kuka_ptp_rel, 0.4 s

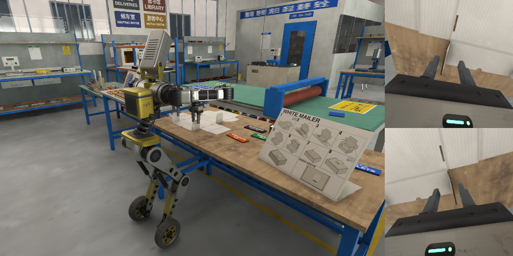R joints 91 39 -99 127 85 -83 93, 320 -107 68, 0 0 -100, -7 -100 0, 46. L joints 93 44 -101 126 87 -81 77, 336 135 68, -1 0 -100, -8 -100 0, 46. Torso joints 340. Base. Camera -740 -1174 576, 65 68 -35, 72 -70 -1

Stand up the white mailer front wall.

R: PTP_REL {A1 -2.29, A2 -2.73, A3 -0.76, A4 -18.18, A5 -1.02, A6 2.27, A7 -15.00}
R: GRIP(110.0)
L: PTP_REL {A1 -4.99, A2 3.33, A3 -4.25, A4 10.18, A5 -9.74, A6 1.93, A7 8.47}
